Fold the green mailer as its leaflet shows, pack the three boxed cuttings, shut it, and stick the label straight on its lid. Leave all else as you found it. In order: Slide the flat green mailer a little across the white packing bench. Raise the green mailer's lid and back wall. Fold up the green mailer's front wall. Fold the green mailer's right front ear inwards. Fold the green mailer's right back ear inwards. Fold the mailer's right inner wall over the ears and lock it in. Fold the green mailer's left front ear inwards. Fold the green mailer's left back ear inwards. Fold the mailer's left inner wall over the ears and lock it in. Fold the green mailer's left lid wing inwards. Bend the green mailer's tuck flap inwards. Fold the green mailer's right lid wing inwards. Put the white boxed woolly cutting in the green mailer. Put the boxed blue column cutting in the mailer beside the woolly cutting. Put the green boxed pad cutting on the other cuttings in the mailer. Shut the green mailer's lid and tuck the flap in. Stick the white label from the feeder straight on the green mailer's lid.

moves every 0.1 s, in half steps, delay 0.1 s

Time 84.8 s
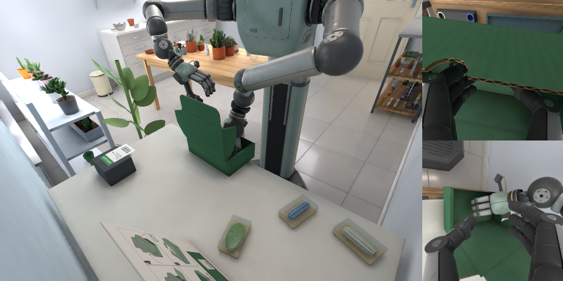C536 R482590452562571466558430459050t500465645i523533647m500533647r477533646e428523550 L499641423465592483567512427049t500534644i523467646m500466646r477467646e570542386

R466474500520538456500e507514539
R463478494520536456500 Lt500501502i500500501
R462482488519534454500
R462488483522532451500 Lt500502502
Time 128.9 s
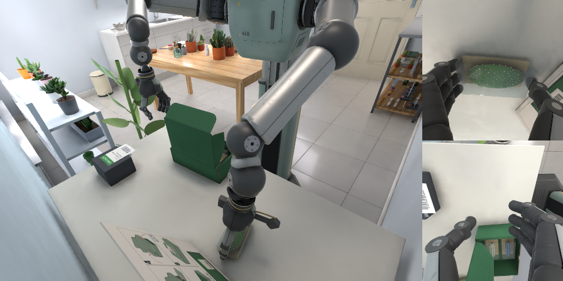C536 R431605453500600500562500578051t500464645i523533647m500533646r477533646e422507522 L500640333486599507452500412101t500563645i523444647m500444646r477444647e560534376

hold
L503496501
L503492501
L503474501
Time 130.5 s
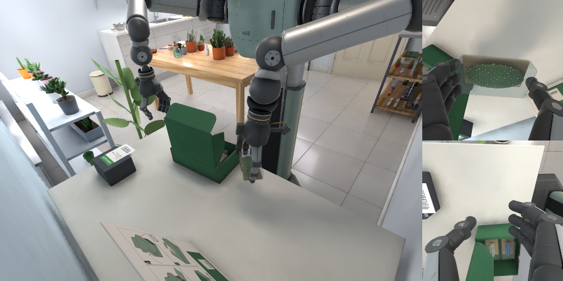C536 R431605453500600500562500578051t500464645i523533647m500533646r477533646e422507521 L516612376484599498508499400101t500563645i523444647m500444646r477443647e596516369

L500492610502450499500
L491496608502450499500
L478498606501450502500e401494513
L463504602501450502500e376480526
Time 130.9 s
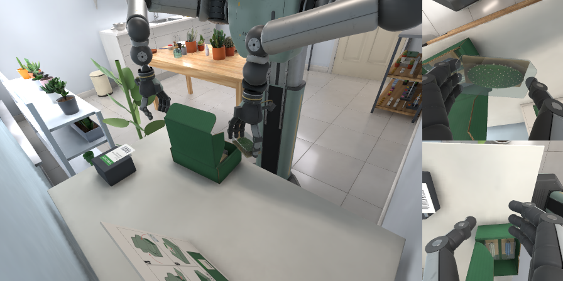C536 R431605453500600500562500578051t500464645i523533647m500533646r477533646e422508521 L515611400486599493544500410101t500563645i523444647m500444646r477443647e586515369

L447508595502450499500e363480539
L430512579502450499500e364480554
L418516558502456499500e380490560
L408520527500472500500e408510552
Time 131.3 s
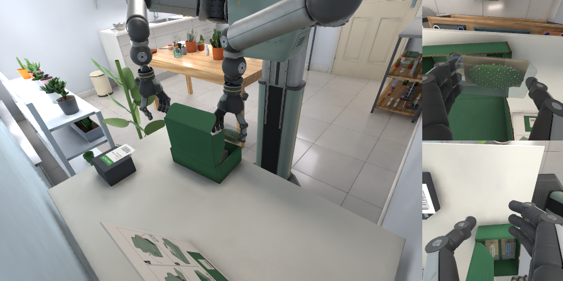C536 R431605453500600500562500578051t500464645i523533647m500533646r477533646e422507521 L502613418490599488574499432101t500563645i523444647m500444646r477443647e557511378

L407524503501490502500e438522537
L427522486
L452518477
L479508486
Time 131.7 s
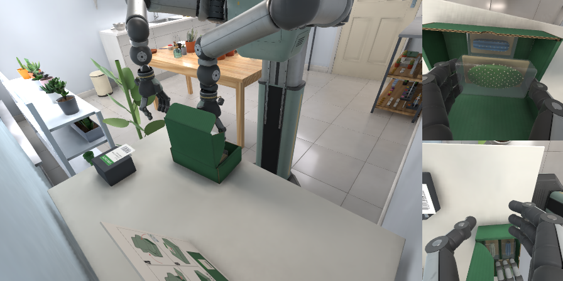C536 R431605453500600500562500578051t500464645i523533647m500533646r477533646e422507521 L483619418491599487579499439101t500563645i523444647m500444646r477443647e542514387

L495500496
hold
L504498500
hold
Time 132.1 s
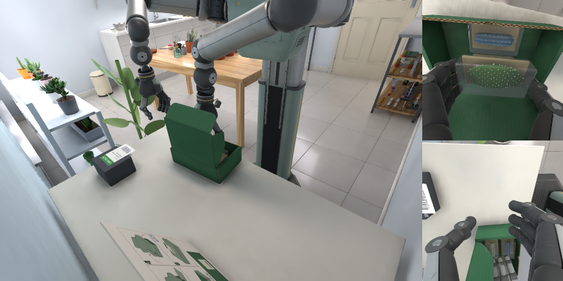C536 R431605453500600500562500578051t500464645i523533647m500533646r477533646e422507521 L482619417490599488579500438101t500563645i523444647m500444646r477443647e541515388

hold
hold
L504500498
hold
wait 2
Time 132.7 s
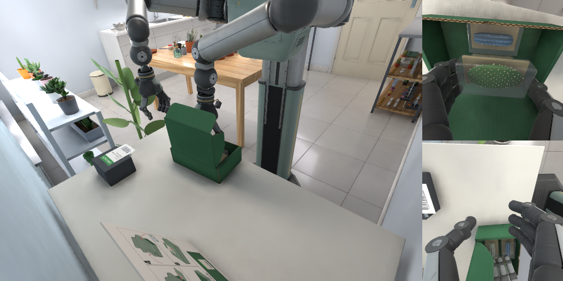C536 R431605453500600500562500578051t500464645i523533647m500533646r477533646e422507521 L482620416490599488579500438101t500563645i523444647m500444646r477443647e541515387

L503512501
L502528499500498500500
L502542499
L500546500
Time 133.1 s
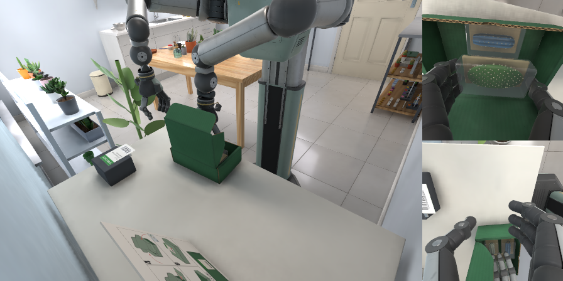C536 R431605453500600500562500578051t500464645i523533647m500533646r477533646e422507521 L482624416491599487579500439101t500563645i523444647m500444646r477443647e540517387

L501534502
L503518501
L504506500
hold
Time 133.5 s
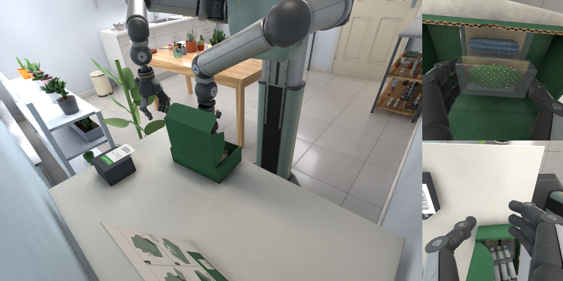C536 R431605453500600500562500578051t500464645i523533647m500533646r477533646e422507521 L481631416491599487579500439101t500563645i523444647m500444646r477443647e539523388

L503498501
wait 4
L501498502
hold
hold
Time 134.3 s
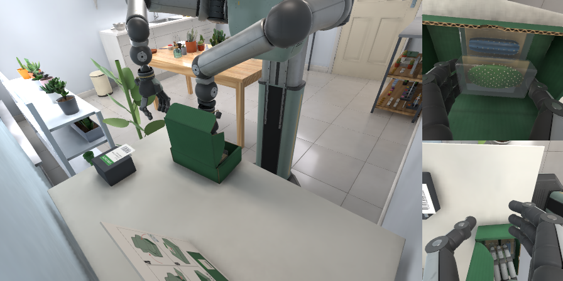C536 R431605453500600500562500578051t500464645i523533647m500533646r477533646e422507521 L481631416491599487579500439101t500563645i523444647m500444646r477443647e539523388

hold
L504500498
L504504498
L503508501
L503510501
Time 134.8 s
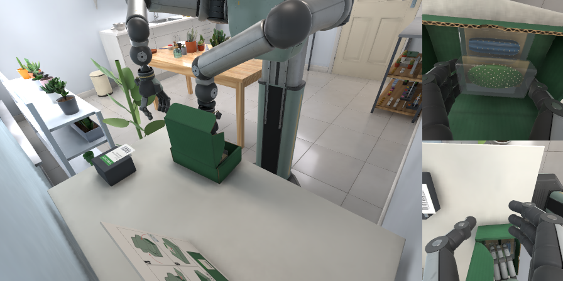C536 R431605453500600500562500578051t500464645i523533647m500533646r477533646e422507521 L481632416491599487579500439101t500563645i523444647m500444646r477443647e539524388

L503508501e494500505
L503496501e498502501
hold
hold
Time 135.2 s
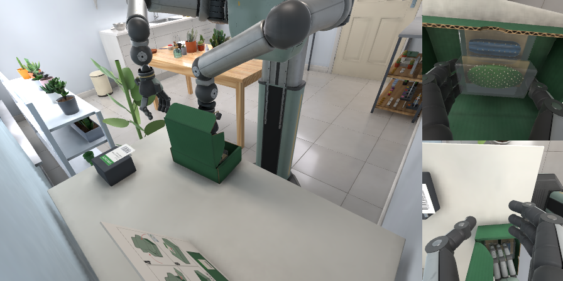C536 R431605453500600500562500578051t500464645i523533647m500533646r477533646e422507521 L481632416491599488579500439101t500563645i523444647m500444646r477443647e539524388

hold
hold
hold
L501498502t500494501i500503500m500504501
L499498503t500499500i500501500m500501500r500501500
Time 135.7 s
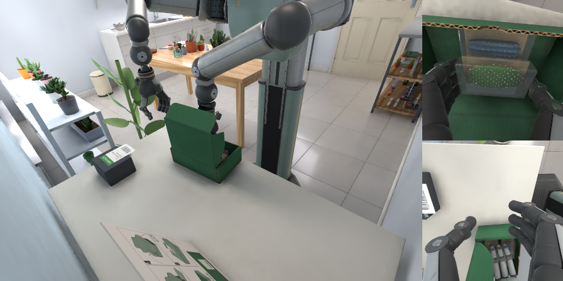C536 R431605453500600500562500578051t500464645i523533647m500533646r477533646e422507521 L481632416491599487579500439101t500563645i523444647m500444646r477443647e539524388

L499496503t500501500i500499500m500499500r500499500
L503488501
L505462497t500501500i500499500m500499500r500499500
L507442496t500501500i500499500m500499500r500498500
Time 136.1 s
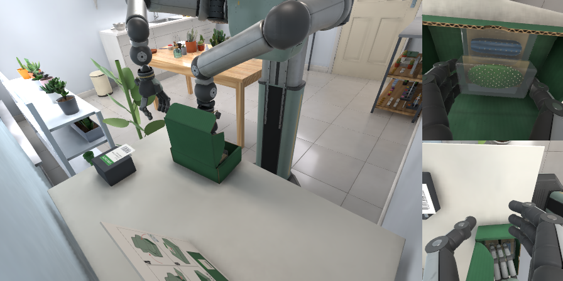C536 R431605453500600500562500578051t500464645i523533647m500533646r477533646e422507521 L481631417491599488579500439104t500565645i523443647m500443646r477442647e539524388

L505456497t500504500i500496500m500496500r500496500
Lt500504500i500493500m500492500r500493500
Lt500502500
Lt500499500i500496500
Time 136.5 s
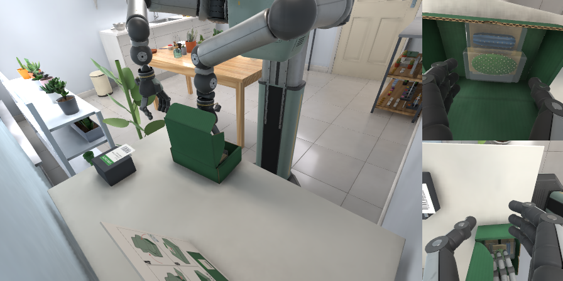C536 R431605453500600500562500578051t500464645i523533647m500533646r477533646e422507521 L481623416490599487579500439113t500568645i523438647m500437646r477437647e540519387

hold
hold
R481502467497500495500 L533472517500504500500t500494500i500503500m500505500r500503500
R461506432495500489500 L559446531500512500500t500491500i500507500m500508500r500507500e525458487
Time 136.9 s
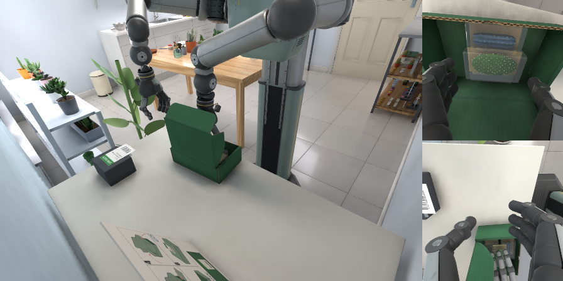C536 R430605452501600500562500578051t500465645i523533647m500533646r477533646e422507521 L482623416491599488579500439113t500567645i523435647m500435646r477435647e540519387

R462510418492498488500 L558434524501530497500t500488500i500510500m500511500r500510500
R474512414492498488500 L546434515501548493500t500491500i500511500m500511501r500511500
R486516413492500488500 L535428511501558493500t500494500i500511500m500511501r500511500
R501520410492500488500 L528424510501560493500t500495500i500511500m500511500r500511500
